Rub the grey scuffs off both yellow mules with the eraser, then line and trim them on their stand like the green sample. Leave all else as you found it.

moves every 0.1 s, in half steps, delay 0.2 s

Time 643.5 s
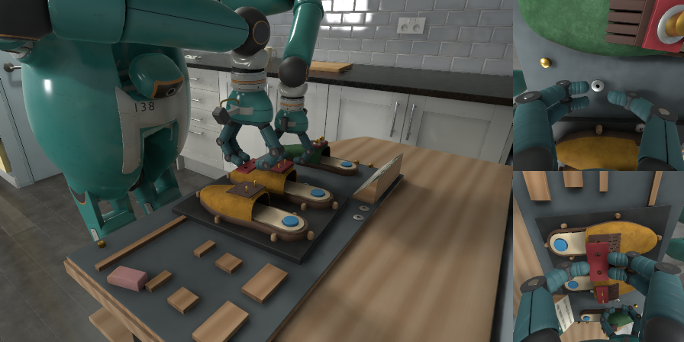C526 R496566390500600500418500557022t500480629i512519630m488519630e436497348 L523590452501600502583500444023t500521629i512480631m488481630e534486508

R502526499 L499524498
R500520500 L500520500
R500514500 L500514500
R500510500 L500508500
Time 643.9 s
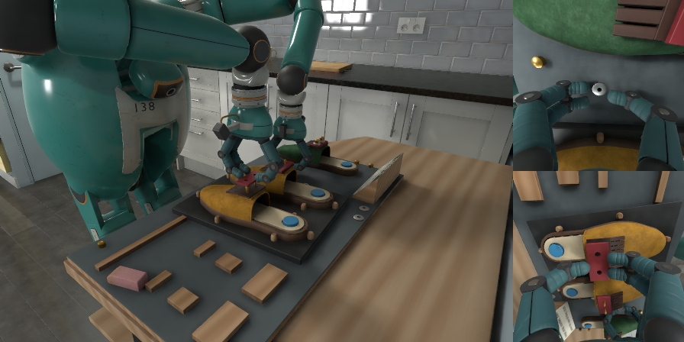C526 R496573390500600500419500559022t500480629i512519630m488519630e437500348 L522595452500600501583501445023t500521629i512480631m488481630e534490506

R500510500
R500512500
R500514500e504500502
hold
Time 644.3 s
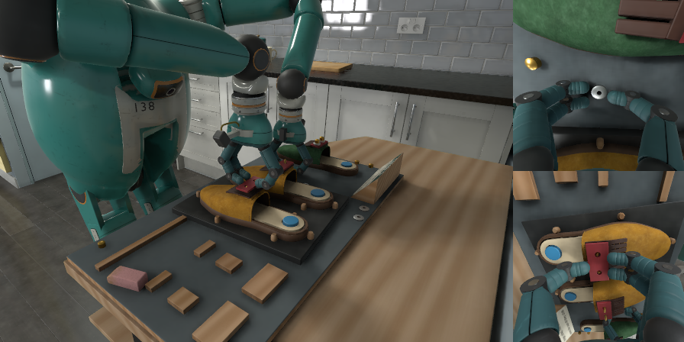C526 R496576390500600500419500559022t500480629i512519630m488519630e437502348 L522596452500600501583500445023t500520629i512480630m488481630e534490506

hold
hold
Lm500499501
Ri500499501 Lt500495501i500504501m500504501
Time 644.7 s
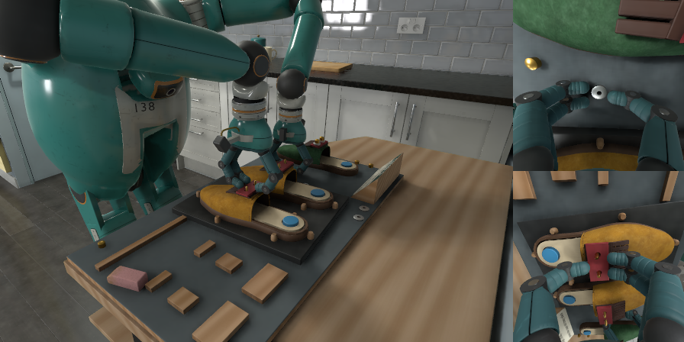C526 R496577390500600500419500559022t500480629i512519630m488519630e437501348 L522596452500600501583500445023t500520629i512480630m488481630e534490506

Rt500501500i500499500m500499500 Li500505500
R502500499t500499500i500501500m500501500 Lm500505500
Rt500497500i500502499m500503500 Lt500496500i500505500m500505500
Rt500496500i500504499m500504500 Li500505500m500505500
